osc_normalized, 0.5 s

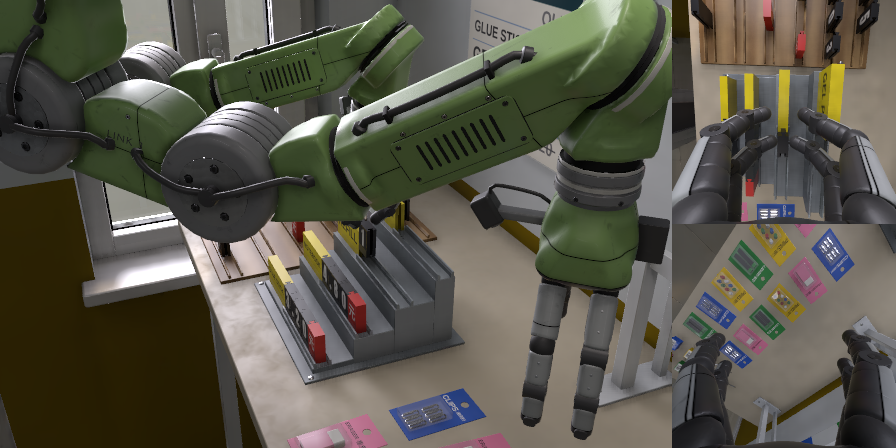R 337 -491 1051, 0 0 -100, 83 56 0, 126, tips 18 -74 147, 18 74 147, -18 74 147, -18 -74 147. L 433 -52 982, 6 27 -96, 98 -22 0, 29, tips 19 22 147, 18 -22 146, -18 -16 145, -18 15 145. Base. Camera -81 -791 1429, 48 75 -46, 84 -55 -2

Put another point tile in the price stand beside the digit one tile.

[0.000, 0.000, 0.000, 0.000, 0.000, 0.000, -1.00, 0.000, 0.000, 0.000, 0.000, 0.000, 0.000, 0.000, 0.000, 0.000, 0.000, 0.000, 0.000, 0.145, 0.423, 0.177, 0.007, -0.007, -0.003, 0.55, 0.000, 0.000, 0.000, 0.000, 0.012, 0.000, 0.000, -0.033, 0.007, 0.000, 0.037, 0.008, 0.000, 0.000, 0.000]
